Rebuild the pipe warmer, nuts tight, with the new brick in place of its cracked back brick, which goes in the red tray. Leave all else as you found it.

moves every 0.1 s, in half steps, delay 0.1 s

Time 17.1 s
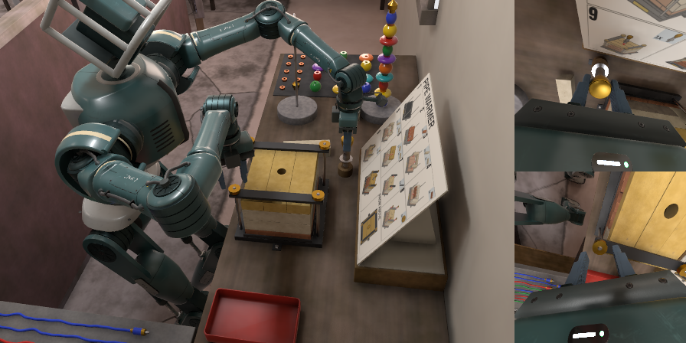C542 R472694452501600500595500531044e459632379 L549714504500600500480500402034e502640560

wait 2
L500498500
hold
L500502500
L500512500
L500522500
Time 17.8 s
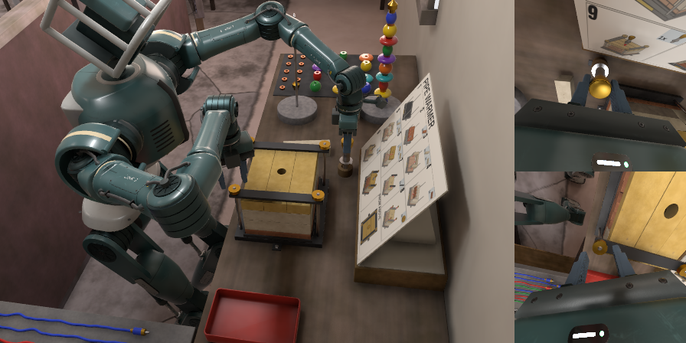C542 R472694452501600500595500531044e459632379 L549716504500600500480500402034e502641560

L500522500
L500514500
hold
hold
hold
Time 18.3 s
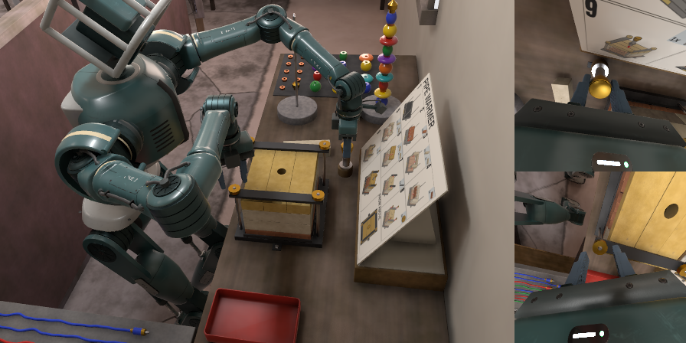C542 R472694452501600500595499531044e459632379 L549720504500600500480500402034e502643559

L500504500500500500517
hold
hold
hold
hold
hold
